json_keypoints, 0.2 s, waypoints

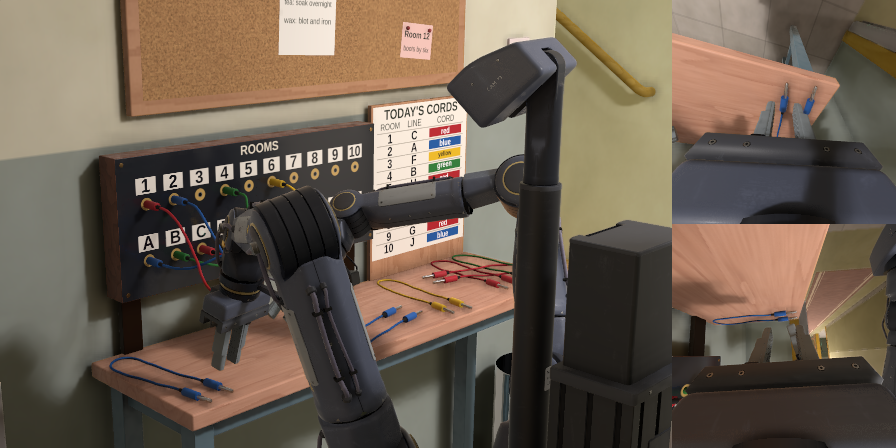R 472 4 96, -3 77 -64, -100 -4 0, 33. L 449 142 60, 25 5 -97, -17 98 1, 26. Base. Camera -698 1009 630, 70 -68 -24, -70 -72 0
{"right": {"points": [474.9, -87.8, 173.0, 498.1, 5.3, 96.2, 445.0, 3.4, 96.3]}, "left": {"points": [418.9, 136.2, 175.5, 444.9, 164.7, 59.6, 452.9, 119.8, 59.4]}, "base": [0.0, 0.0, 0.000]}

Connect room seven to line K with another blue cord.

{"right": {"points": [474.0, -88.1, 172.9, 497.8, 4.5, 95.8, 444.7, 3.1, 95.9]}, "left": {"points": [414.3, 136.2, 148.8, 441.5, 164.9, 33.2, 450.0, 120.1, 33.1]}, "base": [-0.4, 0.0, 0.000]}
